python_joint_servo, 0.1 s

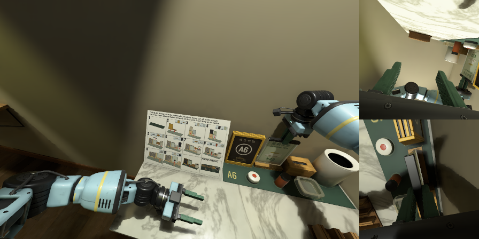R joints 94 40 -63 53 70 -96 -76, 618 -421 198, 0 0 -100, 100 -8 0, 13. L joints 72 37 -98 104 -14 22 -121, 331 -41 103, -11 -98 -18, 99 -11 0, 63. Torso joints 462. Base. Camera 165 10 633, 78 9 -62, 12 -99 0
right.servo_j([1.643, 0.690, -1.092, 0.926, 1.220, -1.684, -1.320])
right.gripper.move(0.013)
left.servo_j([1.249, 0.652, -1.715, 1.816, -0.239, 0.378, -2.104])
left.gripper.move(0.063)
torso.move(0.462)
base.move(0.000, 0.000, 0.000)

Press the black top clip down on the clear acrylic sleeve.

right.servo_j([1.645, 0.682, -1.091, 0.921, 1.217, -1.685, -1.301])
right.gripper.move(0.000)
